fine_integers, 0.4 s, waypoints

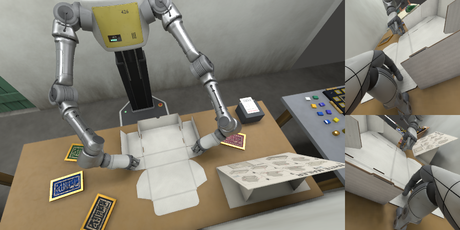R 731 -92 7, 5 21 -98, 22 95 22, 17, tips 16 28 122, 18 74 123, 7 47 80, -11 44 72. L 737 280 7, 4 -21 -98, -19 96 -21, 17, tips 16 -27 122, 18 -74 124, 7 -47 80, -11 -44 72. Base. Camera 1035 52 877, -53 14 -83, 25 97 0
73112,-9153,745,3478,30796,3393,1656,1594,2766,12192,1760,7389,12330,674,4694,8029,-1077,4365,7158,73742,27995,720,-2979,30888,-3269,1701,1587,-2713,12177,1783,-7366,12373,660,-4701,8044,-1102,-4358,7172,0,0,0

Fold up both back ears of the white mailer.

73235,-7921,1230,3468,30810,3393,1657,1614,2822,12249,1748,7342,12343,670,4732,7949,-1079,4364,7167,73723,26942,1246,-2987,30899,-3300,1607,1574,-2775,12241,1782,-7348,12374,649,-4725,8003,-1101,-4279,7122,0,4,-2
